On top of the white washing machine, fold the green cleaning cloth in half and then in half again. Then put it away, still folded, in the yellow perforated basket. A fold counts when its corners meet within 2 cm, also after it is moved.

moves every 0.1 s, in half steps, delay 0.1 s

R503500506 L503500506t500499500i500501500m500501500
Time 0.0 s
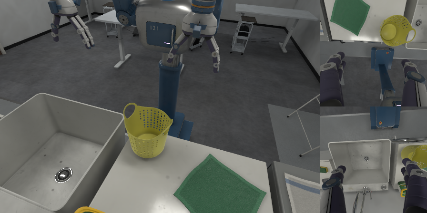C541 R421567413500600500595500469126t500425646i512574647m488574647e448494494 L528567377500600500405500531126t500575645i512426647m488426647e555494459

R501496504 L508502497500512500500t500488500i500512500m500512500
L520512489500530500500i500512500m500512500
L530524479500548500500t500489500i500511500m500511500
L537532472500560500500t500493500i500511500m500511500
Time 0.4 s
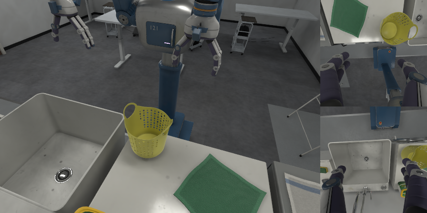C541 R421567413500600500595500469126t500425646i512574647m488574647e448494494 L529568376500600500408500540112t500566646i512436647m488436647e556495457

L538536470500566500500t500494500i500511500m500511500
L540536472499566501500t500495500i500511500m500511500
L538536473499566501500t500494500i500504500m500504500
L538538473499566499500t500493500i500504500m500504500
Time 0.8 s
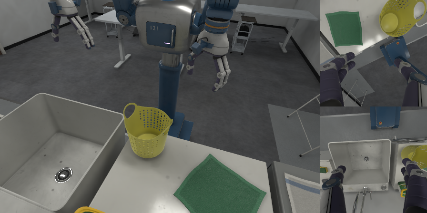C541 R421567412500600500595500469126t500425646i512574647m488574647e448494494 L538577368499600501440499580090t500557646i512450647m488450647e562498450

L537540472499566499500t500501500i500501500m500501500
L535540470499566499500t500491501i500511500m500511500
L535542470500566500500t500497500i500501500m500501500
L537546472500568500500t500493500i500504500m500504500
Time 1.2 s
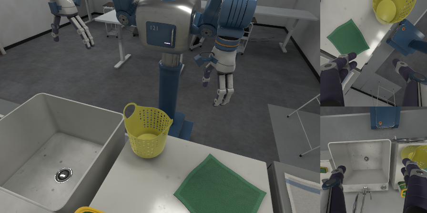C541 R421567413500600500595500469126t500425646i512574647m488574647e448494494 L545585361500600501484499599078t500550647i512455647m488455647e566503443

L538550470499566499500t500500499i500496500m500496500
L540552469497566500500
L540554469500566500500
L538556468500566500500
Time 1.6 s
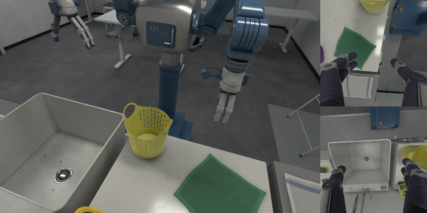C541 R421567413500600500595500469126t500425646i512574647m488574647e448494494 L552596354499600500532500595078t500549646i512453647m488453647e570509435

L535556470500566500500
L534558472499566499500
L531560475499566499500
L527558476497566500500
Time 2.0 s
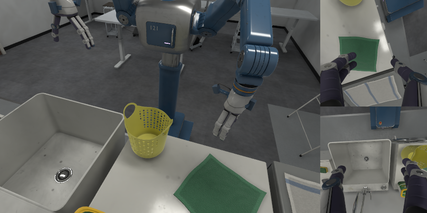C541 R421567412500600500595500469126t500425646i512574647m488574647e448494494 L559609346500600501572499569079t500549646i512452647m488452647e572519427

L524556479499566501500
L521556482500566500500
L518556484499566499500
L517556486499566499500
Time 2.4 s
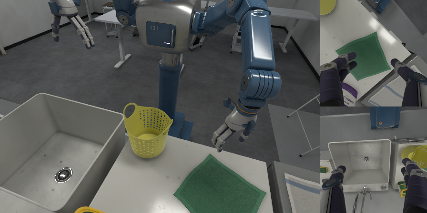C541 R421567413500600500595500469126t500425646i512574647m488574647e448494494 L563622341500600501596500527079t500549646i512452647m488452647e573529420

L517558492500566500500
L516560496501566501500
L514562500501566501500
L513562501501564501500
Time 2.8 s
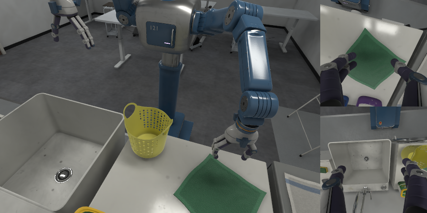C541 R421567413500600500595500469126t500425646i512574647m488574647e448494494 L566635337500600502598501479079t500549646i512452647m488452647e571540415

L510558504501560501500
L507556510503554500500
L504548516503544500500
L503540523503534500500
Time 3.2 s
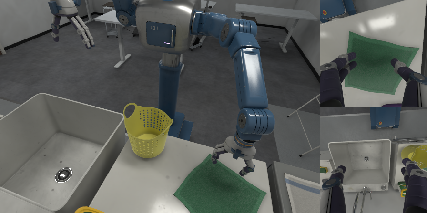C541 R421567412500600500595500469126t500425646i512574647m488574647e448494494 L567645334500600503583501445079t500549646i512452647m488452647e570551411

L504528527503522500500
L504516530503510500500
hold
hold
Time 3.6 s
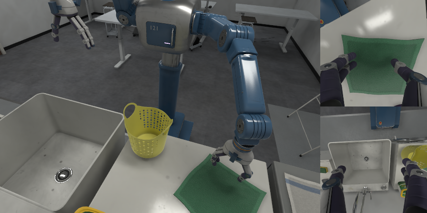C541 R421567413500600500595500469126t500425646i512574647m488574647e448494494 L567649333500600501572501431079t500549646i512452647m488452647e569556410

hold
L503512534
L504516535
L506526537
L506538540
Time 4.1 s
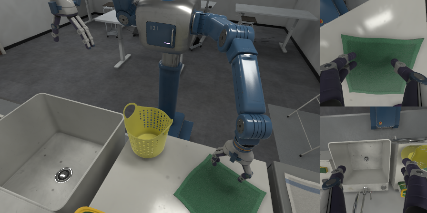C541 R421567413500600500595500469126t500425646i512574647m488574647e448494494 L567650333500600501572501431079t500549646i512452647m488452647e569556410

L507546541
L508546540
L507542538
L506536537506498500500
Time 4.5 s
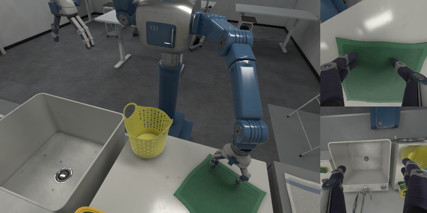C541 R421567412500600500595500469126t500425646i512574647m488574647e448494494 L568657334500600501572501431079t500549646i512452647m488452647e569559410

L504530535
L506524537
L504516535
hold
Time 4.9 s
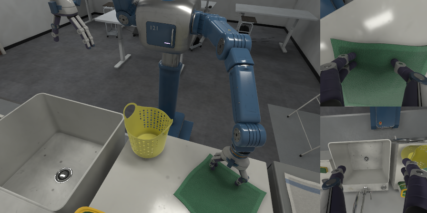C541 R421567413500600500595500469126t500425646i512574647m488574647e448494494 L568660334500600501573501431080t500549646i512452647m488452647e569562410

L503516537
hold
Li500500499m500500499
hold
L500514542504494499500
L496510549504488499500
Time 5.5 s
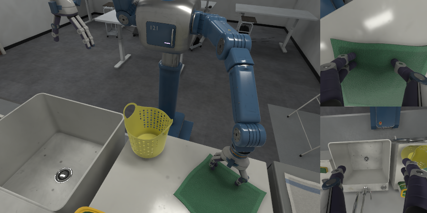C541 R421567413500600500595500469126t500425646i512574647m488574647e448494494 L568660334500600501573501431080t500549646i512452646m488452646e569563410

L493506555501482499500
L490502555501478499500
L489504559501478499500m500499501
L489504559501478499500i500499501
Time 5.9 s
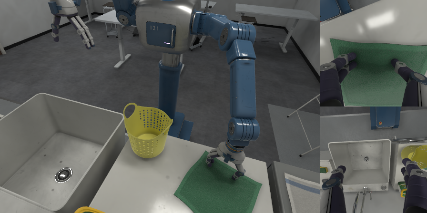C541 R421567413500600500595500469126t500425646i512574647m488574647e448494494 L566660340500600500580500440080t500550646i512453646m488453646e570553411

L489504557501478499500
L489504551501478499500
L490504549501478499500
L490506549501478499500t500499500i500498501
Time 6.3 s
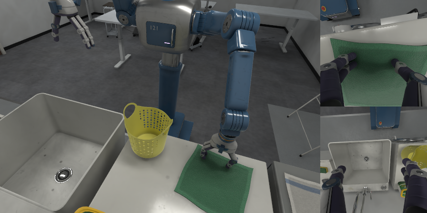C541 R421567413500600500595500469126t500425646i512574647m488574647e448494494 L562660350500600500588500452080t500550646i512453647m488453646e571544413

L491506548501478499500m500498501
L491506545501480499500t500498499i500498500
L493506538500484497500
L497502531500488497500t500499500m500499500
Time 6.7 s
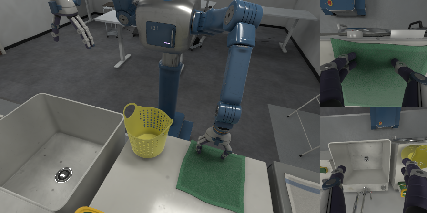C541 R421567413500600500595500469126t500425646i512574647m488574647e448494494 L559660359499600500594501466080t500549645i512452647m488452647e571539415

L500488520
L504472510500502497500
L503462506500522497500
L500464508499542496500t500501500i500501500m500501500
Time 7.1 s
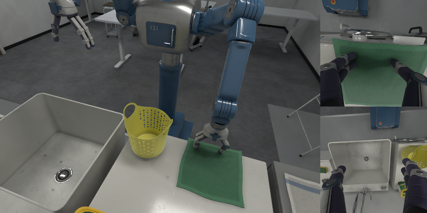C541 R421567412500600501595500469126t500425646i512574647m488574647e448494494 L558658362500600500595500470080t500548645i512451647m488451647e572535417

L494472511499554496500
L489480514496562496500
L483486517496566496500
L483490517497564494500
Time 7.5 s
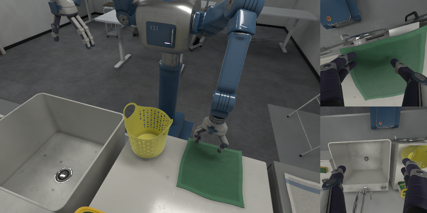C541 R421567413500600500595500469126t500425646i512574647m488574647e448494494 L556652364501600498578498438080t500549645i512452647m488452647e571530419

L484492518497564494500
L484496518496564490500
L484498518492562486500
L486498517489562483500
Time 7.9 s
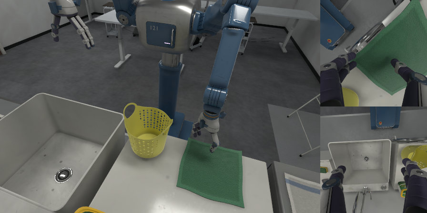C541 R421567413500600500595500469126t500425646i512574647m488574647e448494494 L552651366504600494541493409080t500549645i512452647m488452647e566527421

L487498518489560483500
L489502520489562480500
L489504520489560480500
L490504518490554484500
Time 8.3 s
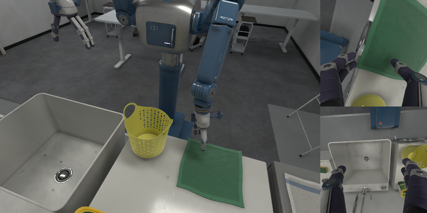C541 R421567413500600500595500469126t500425646i512574647m488574647e448494494 L548651368511598485502484401080t500549645i512452647m488452647e557524423

L496502513493534490500
L503502508
hold
hold
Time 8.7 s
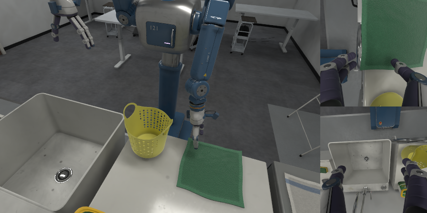C541 R421567413500600500595500469126t500425646i512574647m488574647e448494494 L545652370514596475469480407080t500549645i512452647m488452647e552523424

hold
hold
L507498510
L510498510
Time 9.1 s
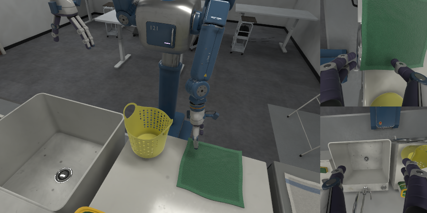C541 R421567413500600500595500469126t500425646i512574647m488574647e448494494 L545652370514596475469480407080t500549645i512452647m488452647e552523424

hold
hold
hold
L506504508497500500500
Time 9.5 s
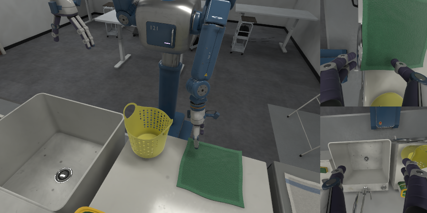C541 R421567413500600500595500469126t500425646i512574647m488574647e448494494 L546652370514596475469480407080t500549645i512452647m488452647e553523425

L504516507493500501500
L504530507489500503500
L506540508486500503500
L506540511486500503500
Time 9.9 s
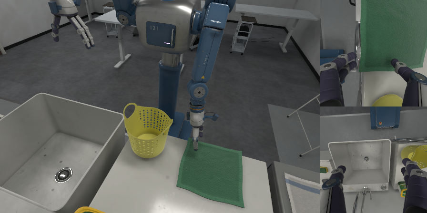C541 R421567413500600500595500469126t500425646i512574647m488574647e448494494 L545656370512595471470475408080t500549645i512452647m488452647e552525423

L504536513489500503500
L504528513
L503518508496500501500
L500506500
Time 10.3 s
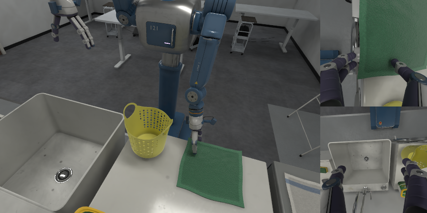C541 R421567413500600500595500469126t500425646i512574647m488574647e448494494 L545662369511593465470470410080t500549645i512452647m488452647e551530420

L500502497
L501502499
L503494506
L504484510500500500500
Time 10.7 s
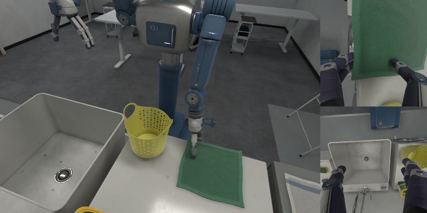C541 R421567413500600500595500469126t500425646i512574647m488574647e448494494 L544662366511593465470469410080t500549645i512452647m488452647e550531420

L504478510
L506478508501500499500
L506482503504500499500
L503488500504500499500
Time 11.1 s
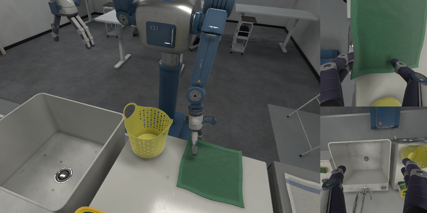C541 R421567413500600500595500469126t500425646i512574647m488574647e448494494 L544657365511593466470470409080t500549645i512452647m488452647e551528421

L503494503
hold
hold
hold
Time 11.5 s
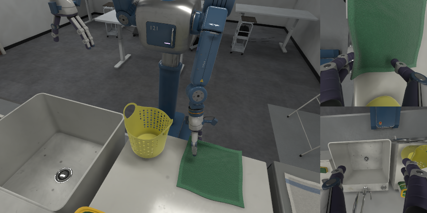C541 R421567412500600500595500469126t500425646i512574647m488574647e448494494 L543655363511594468470472409080t500549645i512452647m488452647e551527422

Lt500495500i500505500m500504500
L508504514500500500500
L508504517i500505500m500504500
L508504517t500498500i500505500m500505500
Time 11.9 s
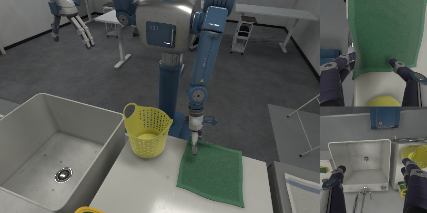C541 R421567413500600500595500469126t500425646i512574647m488574647e448494494 L543656364511594468470472409073t500545645i512456647m488455647e551527422

L508502517t500496500i500505500
L510502518t500495500i500505500m500505500
L510502518501500499500t500495500i500505500m500505500
L510504518t500495500i500505500m500505500
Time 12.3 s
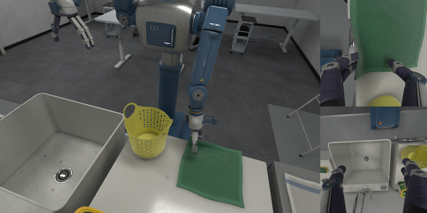C541 R421567413500600500595500469126t500425646i512574647m488574647e448494494 L544656365511594468470473409063t500541645i512461647m488460647e551527422

L508504520t500495500i500505500m500505500
L508504520t500495500i500505500m500505500
L508504517t500495500i500505500m500505500
L508504517t500495500i500505500m500505500
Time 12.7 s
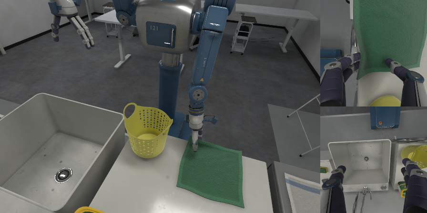C541 R421567413500600500595500469126t500425646i512574647m488574647e448494494 L544656366511594469470474408052t500535645i512467647m488466647e551527422

L508504517t500496501i500505500m500506500
L508502517t500495501i500505500m500506500
L510502518501500499500t500495500i500505500m500506500
L510504518t500494500i500505500m500506500
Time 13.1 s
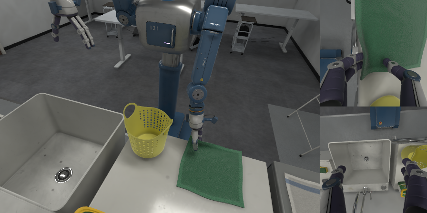C541 R421567412500600500595500469126t500425646i512574647m488574647e448494494 L544656367511594469470474408040t500529646i512472647m488472647e552526422

L508504517t500494500i500505500m500506500
L508504517t500494500i500505500m500506500
Lt500494500i500505500m500506500
L510504516t500494500i500505500m500506500
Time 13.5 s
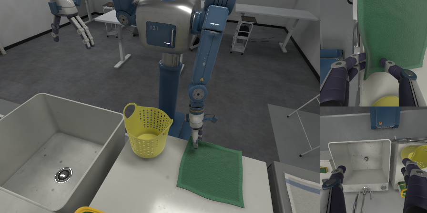C541 R421567413500600500595500469126t500425646i512574647m488574647e448494494 L545656368512595470469475408026t500522646i512478647m488479647e552526422

L508504517t500494500i500505500m500506500
L508502517t500494500i500506500m500506500
Lt500494500i500506500m500506500
L508502514t500494500i500506500m500506500
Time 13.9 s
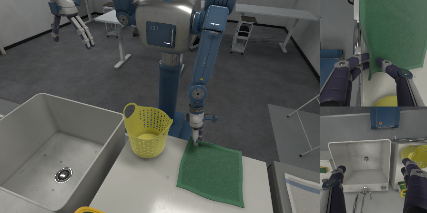C541 R421567413500600500595500469126t500425646i512574647m488574647e448494494 L545656369512595470469475408013t500515646i512484647m488486647e552526423

L507504516501498499500t500494500i500506500m500506500
L508504517t500494500i500506500m500506500
Lt500494500i500506500m500506500
Lt500494499i500506499m500507499
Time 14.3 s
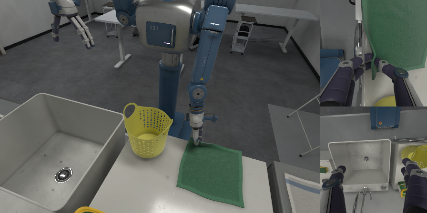C541 R421567413500600500595500469126t500425646i512574647m488574647e448494494 L545656370512595471470476408001t500509646i512490647m488492648e552526423

Li500507499m500508499
Lt500497498i500508499
L507502510499500501500m500504498
L507496499506496508500t500492497i500505498m500507497
L507488487511492517500t500487495i500507496m500509495
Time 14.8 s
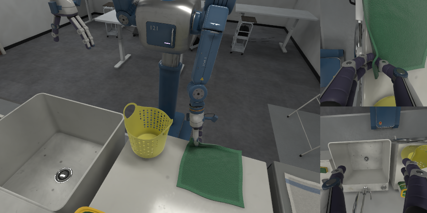C541 R421567413500600500595500469126t500425646i512574647m488574647e448494494 L545656370512595471470476408000t500510647i512493648m488494649e552526423

L504480476514488523500t500484493i500510494m500513494
L504476470514486523500t500484493
L501468465516484516500
L503460458514482506500
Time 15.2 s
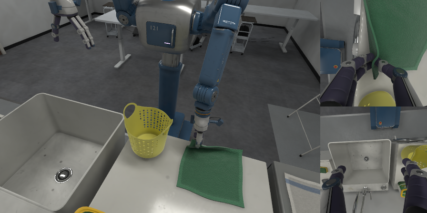C541 R421567412500600500595500469126t500425646i512574647m488574647e448494494 L545653364500598481481481404000t500509647i512494647m488494648e561526421

L506458452514478500500
L511464449516476499500
L514474443518476499500
L516482442517476500500
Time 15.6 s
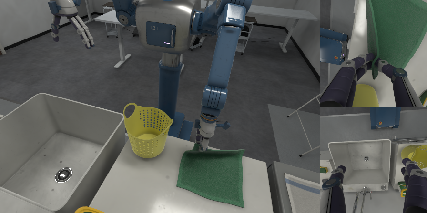C541 R421567413500600500595500469126t500425646i512574647m488574647e448494494 L545646355499600490494490401000t500508647i512494647m488494648e562529419

L514492443513480499500
L513508456511484500500
L507522467507486501500
L501530473501490501500
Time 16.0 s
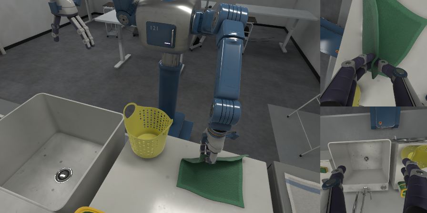C541 R421567412500600500595500469126t500425646i512574647m488574647e448494494 L548644342500600502509502400000t500508647i512494647m488494648e560544413

L493530479493496501500
L486536486483500503500
L476532499483504503500
L462526518490510501500
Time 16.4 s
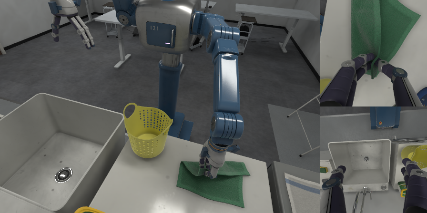C541 R421567412500600500595500469126t500425646i512574647m488574647e448494494 L546649329497600496514497401000t500508647i512494647m488494648e558557411

L459520535499510499500
L465522544503508497500
L472526548506506497500
L480526548507506499500
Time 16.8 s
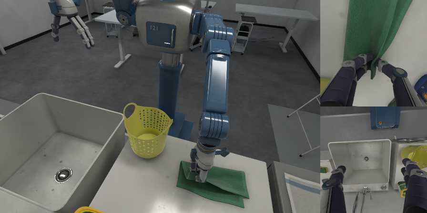C541 R421567413500600500595500469126t500425646i512574647m488574647e448494494 L536650327496599488508489401000t500508647i512494647m488494648e553557411

L491524548
hold
hold
L511524545
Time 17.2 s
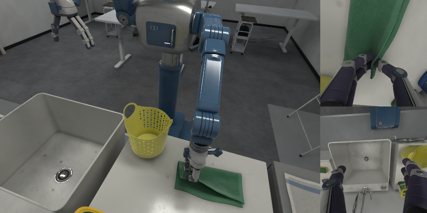C541 R421567413500600500595500469126t500425646i512574647m488574647e448494494 L532650327496599488505488401000t500508647i512494647m488494648e551557411

hold
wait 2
L510524547
hold
hold
